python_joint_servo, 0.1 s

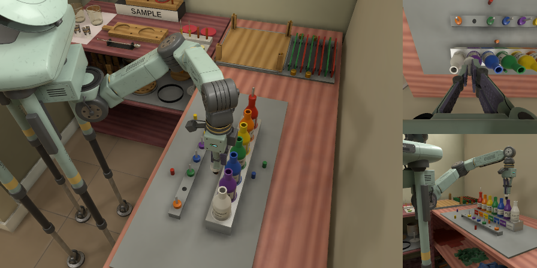R joints -4 119 80 79 62 104 123, 628 -345 262, -1 1 -100, 40 92 0, 7. Torso joints 609. Base. Camera 554 -883 981, 4 67 -74, 99 -10 -4
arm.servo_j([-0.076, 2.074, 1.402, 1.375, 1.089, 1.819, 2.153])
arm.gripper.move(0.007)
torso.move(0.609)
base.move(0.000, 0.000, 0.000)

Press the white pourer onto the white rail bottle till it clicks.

arm.servo_j([0.060, 2.069, 1.452, 1.228, 1.126, 1.833, 2.179])
arm.gripper.move(0.000)
